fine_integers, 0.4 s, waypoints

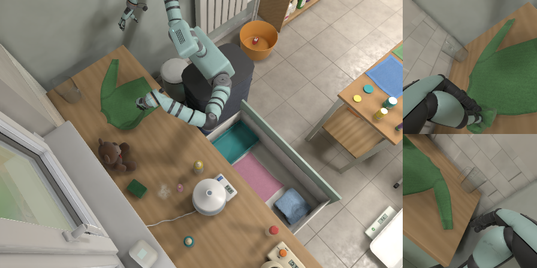R 369 -383 475, 0 0 -100, 100 0 0, 81, tips 13 -10 103, 18 89 104, 3 90 105. L 576 113 432, 0 0 -100, -62 79 0, 0, tips 12 -33 105, 18 -43 106, 3 -41 105. Base. Camera 732 912 1883, -20 -32 -93, -82 57 -1
36904,-38331,47500,-22202,-22194,-1,8060,1261,-1034,10330,1784,8897,10428,338,8961,10529,57589,11331,43150,-10288,29662,23,0,1224,-3302,10526,1808,-4285,10574,250,-4101,10488,0,0,0

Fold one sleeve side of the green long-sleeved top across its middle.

36919,-38349,47482,-22202,-22194,19,8060,1258,-1031,10331,1784,8896,10429,337,8961,10529,57435,6904,45260,-10557,29593,32,59,1835,-7359,7967,1468,-1616,8981,460,-2959,9789,12,-3,0
